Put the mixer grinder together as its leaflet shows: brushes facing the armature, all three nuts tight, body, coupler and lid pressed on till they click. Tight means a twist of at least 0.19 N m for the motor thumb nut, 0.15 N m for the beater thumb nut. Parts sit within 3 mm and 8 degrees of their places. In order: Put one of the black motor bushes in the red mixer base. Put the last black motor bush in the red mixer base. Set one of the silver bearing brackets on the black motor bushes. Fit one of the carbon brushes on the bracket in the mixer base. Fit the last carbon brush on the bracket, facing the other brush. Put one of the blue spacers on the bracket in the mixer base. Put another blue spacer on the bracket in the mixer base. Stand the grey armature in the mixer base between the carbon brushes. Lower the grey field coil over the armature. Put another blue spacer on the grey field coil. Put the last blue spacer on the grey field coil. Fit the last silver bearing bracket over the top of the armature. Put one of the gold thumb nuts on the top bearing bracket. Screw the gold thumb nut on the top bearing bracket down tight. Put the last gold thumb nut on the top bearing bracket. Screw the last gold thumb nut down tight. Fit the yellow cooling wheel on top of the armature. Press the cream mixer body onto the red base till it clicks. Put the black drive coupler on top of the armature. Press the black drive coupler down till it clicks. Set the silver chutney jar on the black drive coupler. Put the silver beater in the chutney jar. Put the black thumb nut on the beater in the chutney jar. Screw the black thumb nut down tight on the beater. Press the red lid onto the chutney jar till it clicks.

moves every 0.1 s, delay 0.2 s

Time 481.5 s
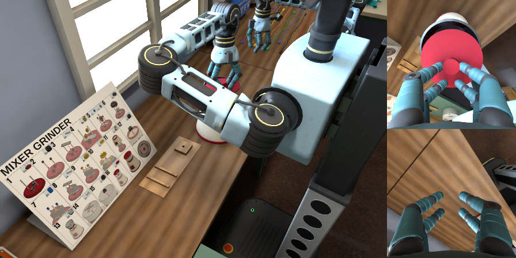C545 R568652526500600500534500406027t519478631i519521631m481522631r481478631e643609513 L527643447504598483596500526024t519519631i519479631m481488629r481512629e481594394

Lm500510496r500490496
hold
Lr500490495
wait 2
L500498499500500499500
L500497499
L500495499501500500500
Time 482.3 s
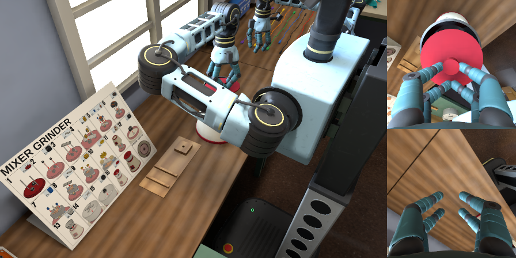C545 R568652526500600500534500406027t519478631i519521631m481522631r481478631e643609513 L527643447504598483596500526023t519518631i519480631m481494627r481506627e481594394

L500494499502500500500
L500493500504500501500
L500493501506500502500
L499494502508500502500
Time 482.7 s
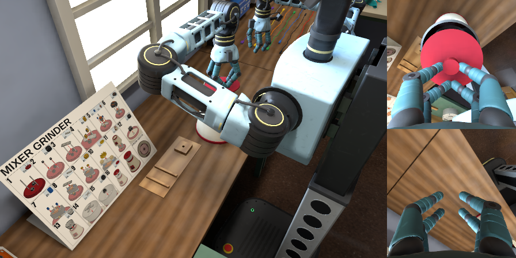C545 R568652526500600500534500406027t519478631i519521631m481522631r481478631e643609513 L527641448505599484596499526023t519518631i519480631m481494627r481506627e481594394

L499495503509500503500
L500497503509500502500
L500497503508500502500
L500498502507500501500
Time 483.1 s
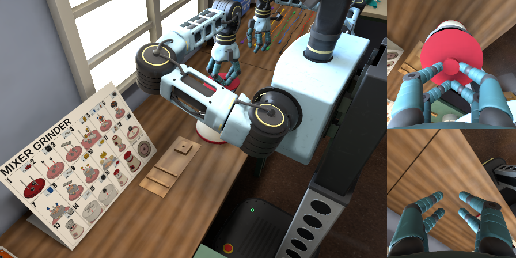C545 R568652526500600500534500406027t519478631i519521631m481522631r481478631e643609513 L527640449502600492596500526023t519518631i519480631m481494627r481506627e480592392

L499498501505500501500
hold
hold
hold
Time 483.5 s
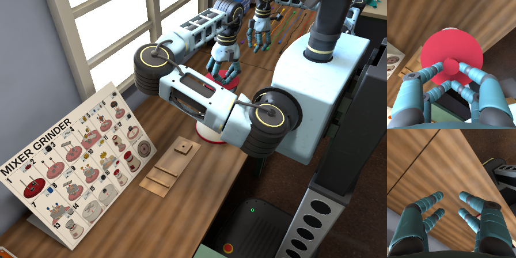C545 R568652526500600500534500406027t519478631i519521631m481522631r481478631e643609513 L527639450501600499596499526023t519518631i519480631m481494627r481506627e479592391

L501500498
L500502498500500502500
L500505498501500503500
L500506498501500504500
L500507498501500504500
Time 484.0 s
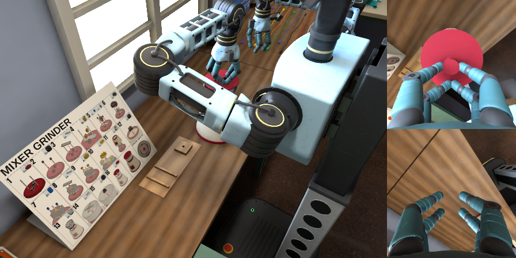C545 R568652526500600500534500406027t519478631i519521631m481522631r481478631e643609513 L527640450500600500596500526023t519518631i519480631m481494627r481506627e479592390

L501507497
L500507497500500502500
L500507498
L500507498
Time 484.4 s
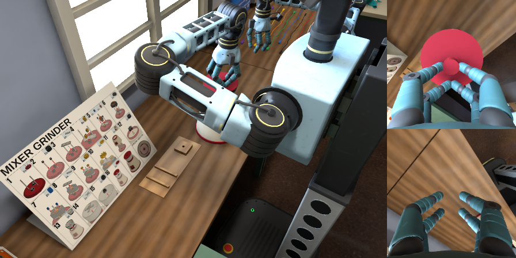C545 R568652526500600500534500406027t519478631i519521631m481522631r481478631e643609513 L527642450496600500596504526023t519518631i519480631m481494627r481506627e480592391

L500507499
L501506498
L500504498
hold
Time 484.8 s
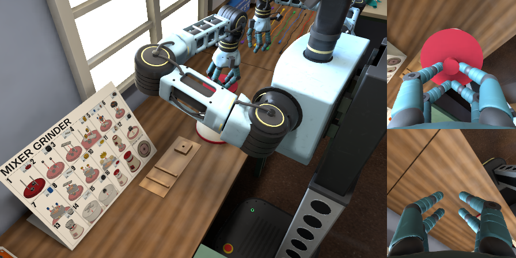C545 R568652526500600500534500406027t519478631i519521631m481522631r481478631e643609513 L526644450496600500596504526023t519518631i519480631m481494627r481506627e479593391

L500502498
hold
L500499498
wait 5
L501501499
L500503499
L500505498
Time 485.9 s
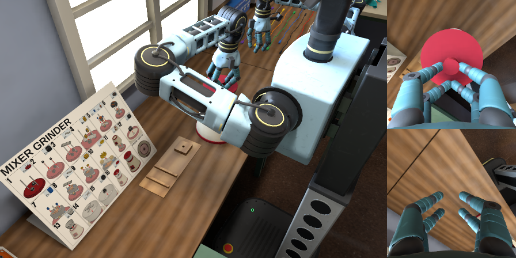C545 R568652526500600500534500406027t519478631i519521631m481522631r481478631e643609513 L526645450496600500596504526023t519518631i519479631m481494627r481506627e479593391

L500506498
L500506498
hold
L500506498
hold
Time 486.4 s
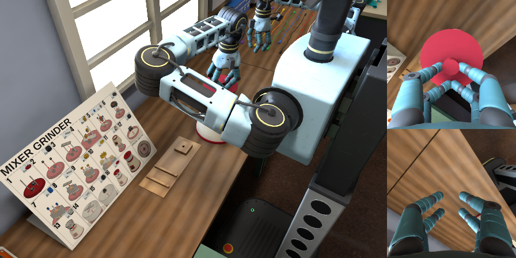C545 R569652526500600500534500406027t519478631i519521631m481522631r481478631e643609513 L526645450495600501596504526022t519518630i519479631m481494627r481506627e479593391

L500506499
L500506498
L500506498
hold
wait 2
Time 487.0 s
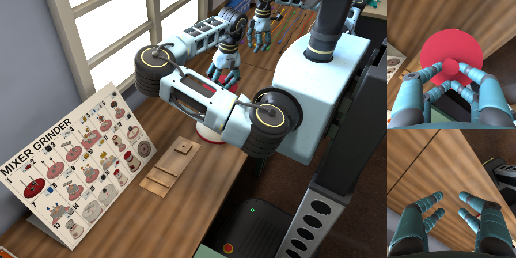C545 R569652526500600500534500406027t519478631i519521631m481522631r481478631e643609513 L526645450495600501596504527022t519518630i519479631m481494627r481506627e479593391

L500500499500500500500t500485495i500527488
L500500498499500500500t500489497i500521492m500508496r500492496
Lt500496499i500507498m500503499r500497499
Lt500501500i500499500m500499500r500501500
Lt500503499i500496500m500497500r500503500
Lt500505500i500495500m500495500r500505500
Lt500511500i500490500m500484503r500517503
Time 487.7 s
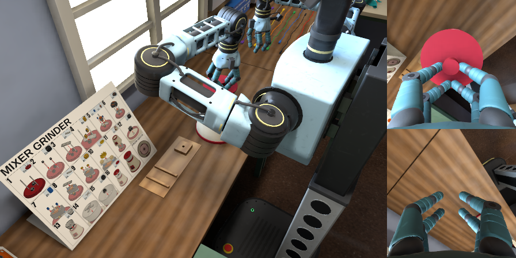C545 R568652526500600500534500406027t519478631i519521631m481522631r481478631e643609513 L526645450495600501596504527025t519520631i519478631m481493627r481507627e479593391

Lt500513501i500493500m500482503r500518503
Lt500513501i500497500m500484503r500516503
Lt500510501m500490502r500510502
hold
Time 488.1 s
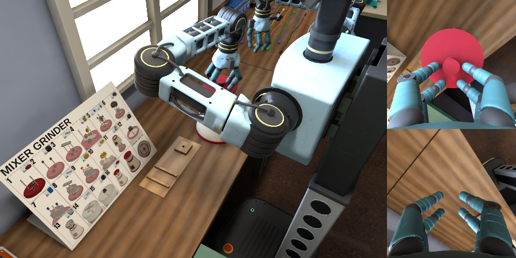C545 R568652526500600500534500406027t519478631i519521631m481522631r481478631e643609513 L526645450496600501596504527042t519529630i519470631m481479630r481521630e479593391

Lr500505501
Lt500499500i500503499m500502500r500501500
Lt500491499i500512497m500511497r500492498
Lt500485497i500521494m500520494r500483495
Lt500482496i500522493m500521493r500480493
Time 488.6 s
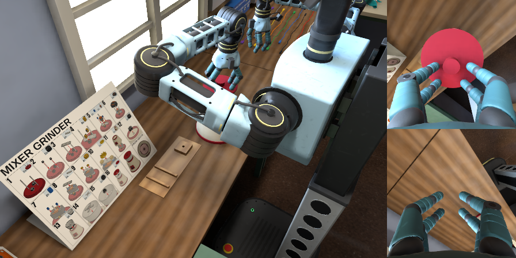C545 R568652526500600500534500406027t519478631i519521631m481522631r481478631e643609513 L526645450496600501596504527046t519534631i519472631m481473631r481525630e479593391

Lt500501501i500492502m500490502r500509502
Lt500507502i500486503r500516504
L501499499t500508503i500484503
Lt500507502i500492501
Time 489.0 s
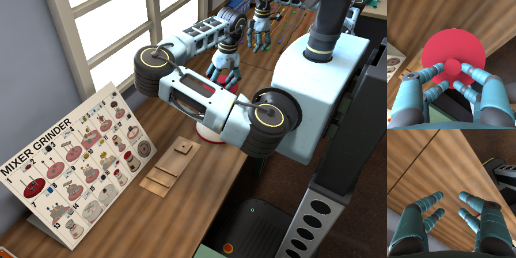C545 R568652526500600500534500406027t519478631i519521631m481522631r481478631e643609513 L526645450496600501596504527028t519524630i519479629m481484628r481515628e479593391

Rt500499500i500502501m500501500r500499500 Lt500506501i500499500r500507501
Rt500487500i500513501m500513500r500487500 L500499499500500499500t500505501i500502500r500505501
Rt500479499i500521500m500521500r500479500 L500497499501500497500r500505501
Rt500482500i500519500 L500490498501500496500i500502500
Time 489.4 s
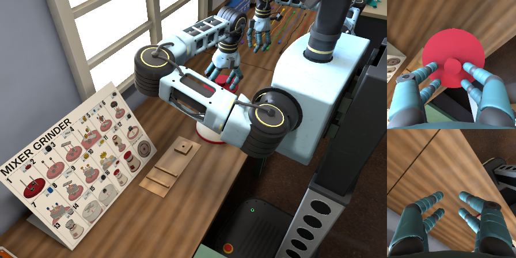C545 R568652526500600500534500406029t519477631i519522631m481522631r481478631e643609513 L526645450496600501596504527044t519529631i519469631m481471631r481528631e479593391

L499481497t500502500i500499500m500498500
L497473491t500511499i500487500m500486500r500513500
L494470483t500521499i500477500m500476500r500522500
L489471471t500518499
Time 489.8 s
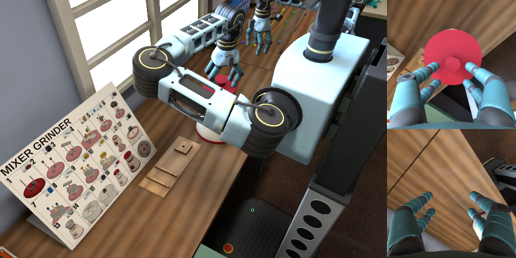C545 R568652526500600500534500406067t519458631i519541631m481542631r481459631e643609513 L526641450499600501596500527047t519533632i519470631m481470631r481532631e479593390

L483476460
L479481450
L476486445
L477488444
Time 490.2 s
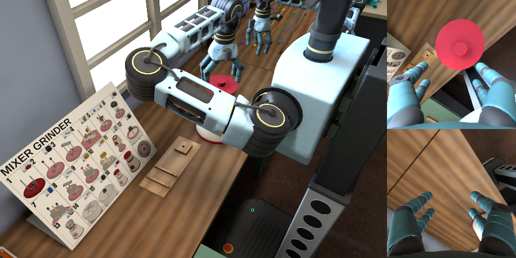C545 R569652526500600500534500406069t519457632i519543631m481543631r481457631e643609513 L523633441499600502596500526087t519552631i519449631m481448631r481552632e476590383

L478490448
L483492456
L487494467
L492497479
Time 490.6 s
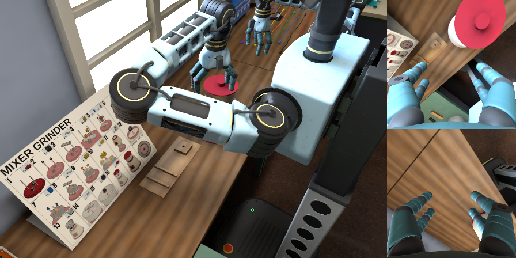C545 R568652526500600500534500406069t519457632i519543631m481543631r481457631e643609513 L515629425499600503596500526089t519553631i519448631m481447631r481553631e472591365

hold
hold
hold
L500500498
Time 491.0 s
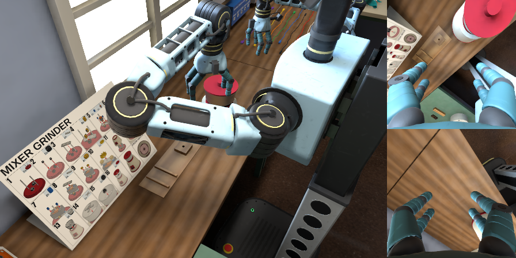C545 R568652526500600500534500406069t519457632i519543631m481543631r481457631e643609513 L513628418499600502596500526089t519553631i519448631m481447631r481553631e471592357

hold
hold
hold
hold
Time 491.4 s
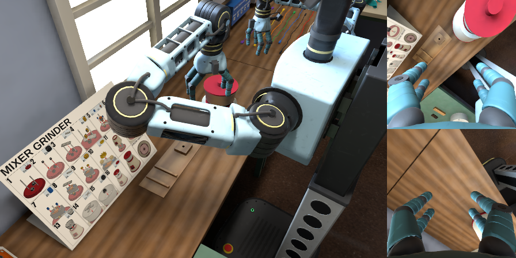C545 R568652526500600500534500406069t519457632i519543631m481543631r481457631e643609513 L512628418499600501596500526089t519553631i519448631m481447631r481553631e471592356

hold
hold
hold
hold
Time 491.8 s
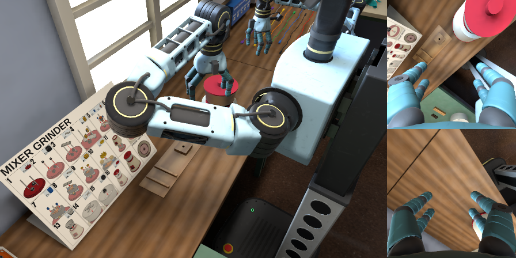C545 R568652526500600500534500406069t519457632i519543631m481543631r481457631e643609513 L512628418499600501596500526089t519553631i519448631m481447631r481553631e471592356

done
